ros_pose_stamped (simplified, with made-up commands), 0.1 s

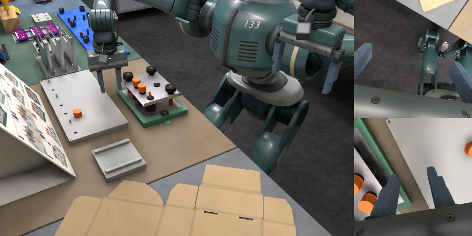R 466 -186 104, 0 0 -100, 90 -44 -1, 40. L 309 319 284, 0 0 -100, 0 -100 0, 110. Base. Camera 957 595 657, -57 -57 -60, -71 70 0
right_pose: {position: {x: 0.4659, y: -0.1858, z: 0.1043}, orientation: {x: -0.847, y: -0.531, z: 0.000, w: 0.003}}
right_gripper: {position: 0.0396}
left_pose: {position: {x: 0.3085, y: 0.3191, z: 0.2840}, orientation: {x: 1.000, y: 0.001, z: 0.001, w: 0.000}}
left_gripper: {position: 0.1100}
base: {forward: 0.0000, left: 0.0000, turn_left: 0.000}

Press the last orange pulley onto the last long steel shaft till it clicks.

right_pose: {position: {x: 0.5122, y: -0.2105, z: 0.0844}, orientation: {x: -0.833, y: -0.553, z: -0.003, w: 0.000}}
left_pose: {position: {x: 0.3085, y: 0.3192, z: 0.2835}, orientation: {x: 1.000, y: 0.001, z: 0.001, w: 0.000}}
base: {forward: 0.0001, left: 0.0001, turn_left: 0.000}
